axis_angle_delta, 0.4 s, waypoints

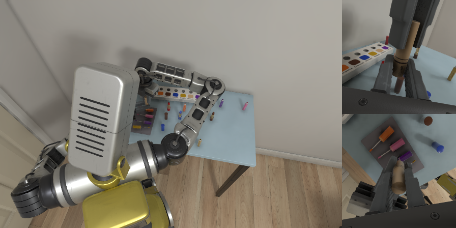R 395 -221 182, 0 1 -100, -79 -62 -1, 18. L 394 -221 138, -2 -100 -2, -100 2 0, 18. Base. Camera -216 -89 999, 50 -22 -84, -35 -94 3

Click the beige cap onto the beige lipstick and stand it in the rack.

right position: -0.1 -0.1 -2.0; rotation: -0.86 0.50 -0.12 0.6; gripper: 0.0
left position: -0.1 -0.2 1.1; rotation: -0.98 -0.16 -0.15 1.2; gripper: 0.0
base: 0.0 0.0 0.0
